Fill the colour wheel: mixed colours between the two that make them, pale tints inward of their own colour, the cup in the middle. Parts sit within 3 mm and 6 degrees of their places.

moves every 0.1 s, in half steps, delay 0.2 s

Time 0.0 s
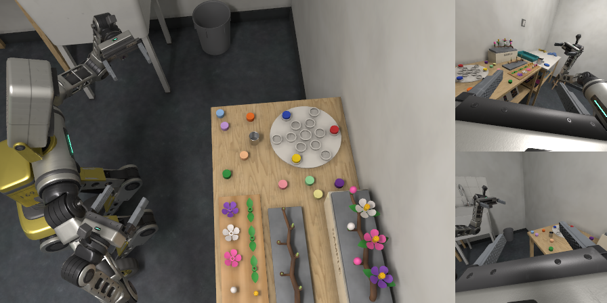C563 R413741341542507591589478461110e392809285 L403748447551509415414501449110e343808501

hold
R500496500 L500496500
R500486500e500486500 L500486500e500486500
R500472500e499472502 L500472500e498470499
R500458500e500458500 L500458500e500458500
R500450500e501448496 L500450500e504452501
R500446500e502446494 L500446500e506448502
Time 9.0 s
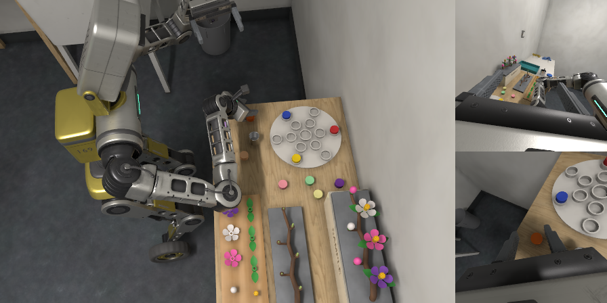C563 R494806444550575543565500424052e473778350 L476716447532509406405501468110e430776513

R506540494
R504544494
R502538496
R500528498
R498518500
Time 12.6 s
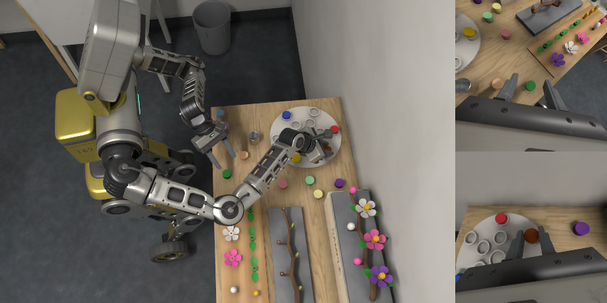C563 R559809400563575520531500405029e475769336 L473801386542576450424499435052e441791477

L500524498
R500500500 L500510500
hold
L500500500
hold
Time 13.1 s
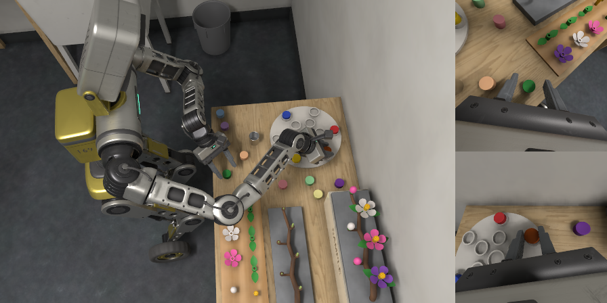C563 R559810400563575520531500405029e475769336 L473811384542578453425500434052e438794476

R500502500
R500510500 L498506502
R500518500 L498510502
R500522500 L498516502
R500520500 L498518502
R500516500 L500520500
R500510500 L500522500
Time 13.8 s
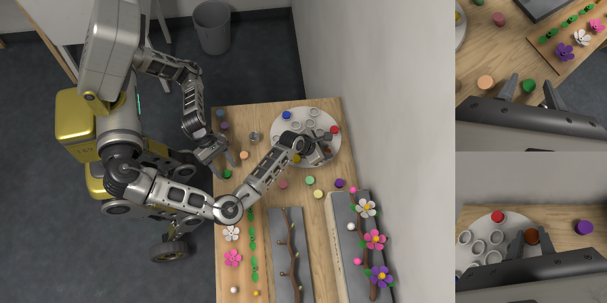C563 R559814400563575520531500405029e474771337 L472813384542578453425500434052e437795477

R500506500 L500518500
R500504500 L500510500
hold
hold
R500500500500500500510 L500500500500500500473
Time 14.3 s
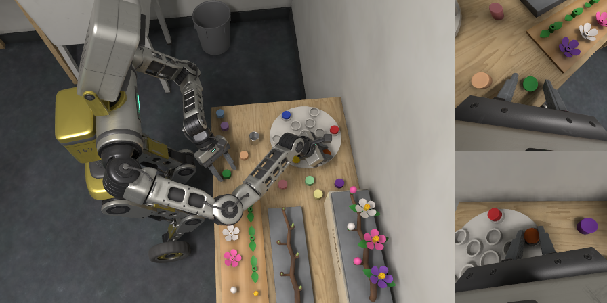C563 R559816400563575520531500405029e474771337 L472817384542578453425500434052e436796477

hold
hold
hold
hold
L500500500500500500495
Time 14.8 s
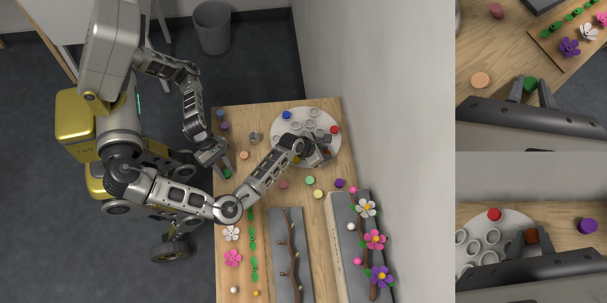C563 R559816400563575520531500405029e474772337 L472817384542578453425500434029e436796477

hold
hold
R500498500 L500498500
R500488500 L500486500
R500474498 L502472502500498500500
R505464486500506500500 L515462511500496500500
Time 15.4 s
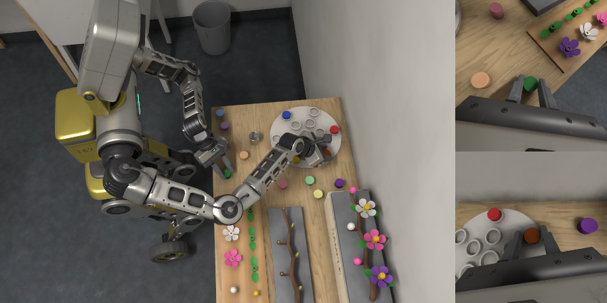C563 R559815400563575520531500405039e474771337 L472816384542578453425500434029e436796477

R508460473500516500513 L534456525500494500500
R513466457500524498500 L561460543500488500500
R516478445500530498500 L578468554500484500500
R519490439500536498500 L589478561500482500500
R519494437500536496500 L593484566500480500500
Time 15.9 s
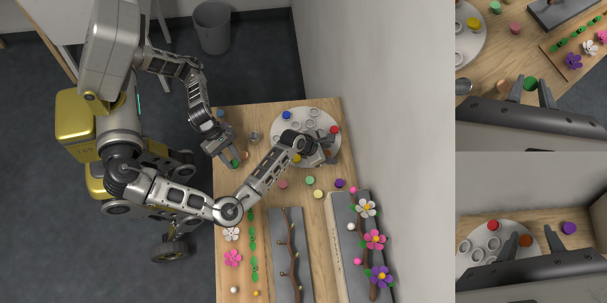C563 R561807393566574512518500402052e475768335 L482807391545578456430500429029e440792479

R519500439498534496500e500494496 L593492568500480500500
R517508441498532498500e500494498 L591498565500480500500
R514514451500524498500 L585504561500482498500
R511518461500514498500 L576510554500484498500
R508518475500508500500 L557516541500490500500
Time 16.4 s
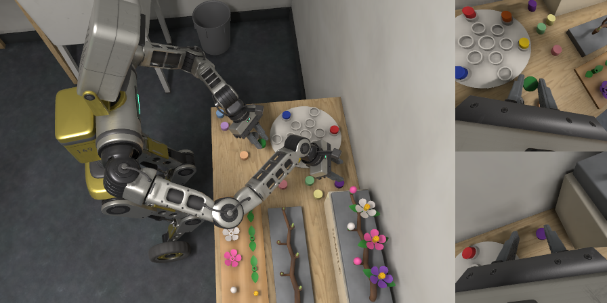C563 R566806377568572491487500401052e475767334 L506804408552578464443500418029e442786485

R503516488 L540518529500494500500
R500510498 L523518516
L509516507
L502512502
L500506500
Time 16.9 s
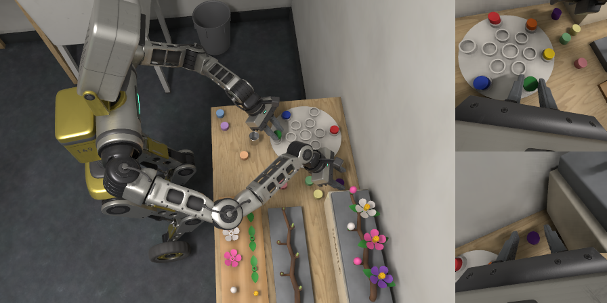C563 R567810373568572488482500402052e475768333 L518809416554578468449500414029e443784487

hold
hold
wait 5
R500506500 L498508500
R500512500 L496516502
R500518500 L496520502
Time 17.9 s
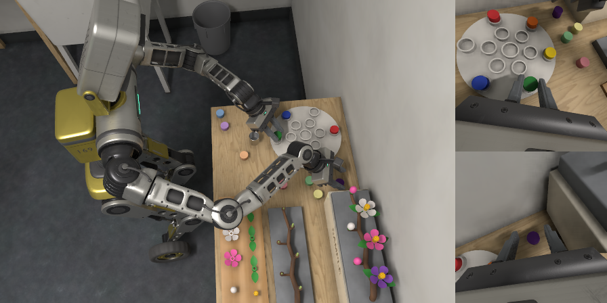C563 R567810373568572488483500402052e475768333 L518810416554578468449500414029e443785487

R502518502 L498518500
R500520502 L500516500
R500522500 L500512500
R500518500 L500508500
R500510500 L500504500
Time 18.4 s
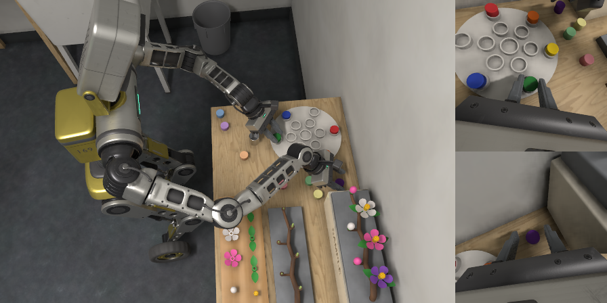C563 R567814373568572488482500402052e474770334 L517814416555577468449500414029e441787487

hold
hold
R500500500500500500473 L500500500500500500510
hold
hold
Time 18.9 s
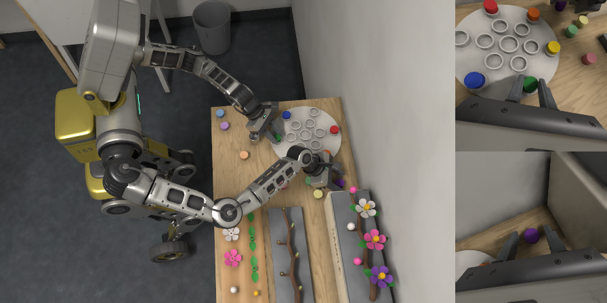C563 R567817373568572488483500402052e474771335 L517815416554578468449500414029e441787487

hold
R500498500 L500498500
R500486500500500500495 L500486500
R500472504 L496472502
R496462524500494500500 L481462513500502500500
R490458547500490500500 L460458525500504500513
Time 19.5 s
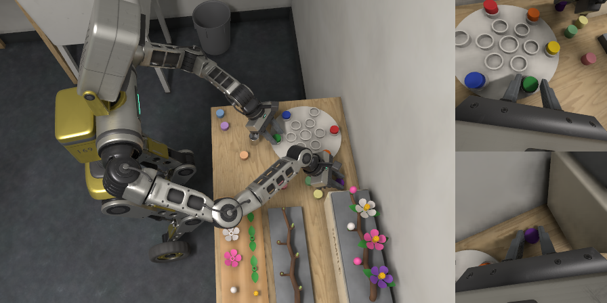C563 R567816373568572488483500402029e474771334 L517814416554578468449500414039e441787487

R484460579500484500500 L435464539500506500500
R480470601500478500500 L416474549500508502500
R479480613500474500500 L405484557502508502500e438506571
R479484615500472498500 L401492558502508502500
R477490617500472500500 L401500558502510502500
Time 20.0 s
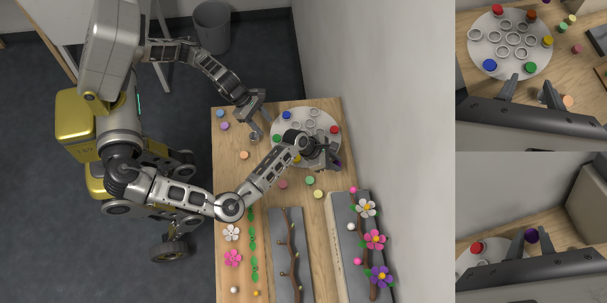C563 R564806388569572496494500400029e476768339 L504805424553578466445500416052e435785499

R477494619500470500500 L401506558500510502500
R477496619500472500500 L405510555500510502500
R477500615502474500500 L412516551502508502500
R477506609502476500500 L431520541502506502500
R480512599500480500500 L449522530500504502500
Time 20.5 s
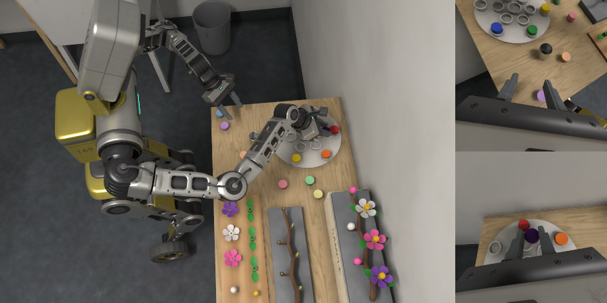C563 R558804423568572515522500402029e478766358 L476805441549579462438500421052e409781521

R484514577500486500500 L471522518
R490516553500490498500 L487520509
R494518530 L496512502
R497518514
R500510506
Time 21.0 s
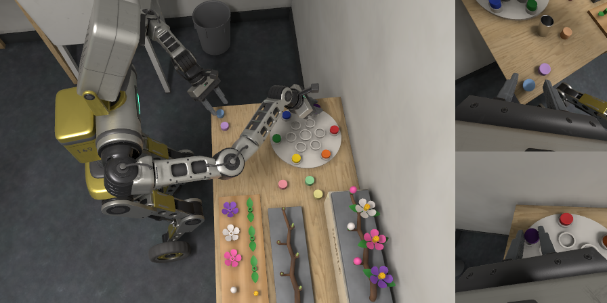C563 R553807444565572525536500407029e475766372 L466810447547579461436500423052e399777526

R500506502
hold
hold
hold
R502508498 L500506498
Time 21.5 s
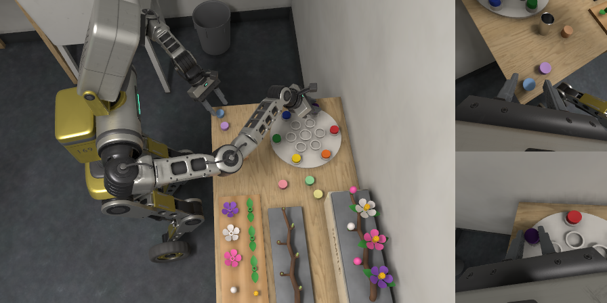C563 R553810445565572525536500407029e475766373 L466810447547579461436500423052e399777526

R502516498 L502512498
R500520498 L502516498
R500520498e502498502 L500518498
R500516500 L500522498
R500508500 L500522500
R500506500 L500516500
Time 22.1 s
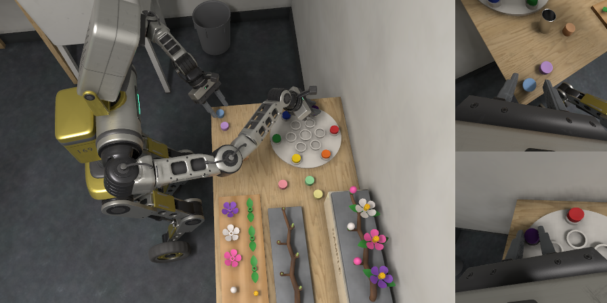C563 R553813445565572525536500407029e474767373 L466814446547579461436500423052e398778525

R500504500 L500510500
hold
hold
R500500500500500500510 L500500500500500500473
hold
